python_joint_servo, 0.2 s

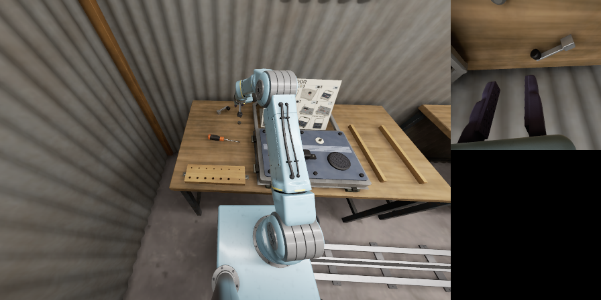R joints -6 55 5 74 -9 26 -12, 771 116 139, 47 12 -88, -25 97 0, 33. Torso joints 565. Base. Head 0 55. Camera 12 185 741, 57 0 -82, 0 -100 0
arm.servo_j([-0.099, 0.953, 0.090, 1.300, -0.158, 0.455, -0.204])
arm.gripper.move(0.033)
torso.move(0.565)
base.move(0.000, 0.000, 0.000)
head.move(0.000, 0.961)

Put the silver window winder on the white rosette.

arm.servo_j([-0.039, 1.060, 0.285, 1.194, -0.191, 0.376, -0.397])
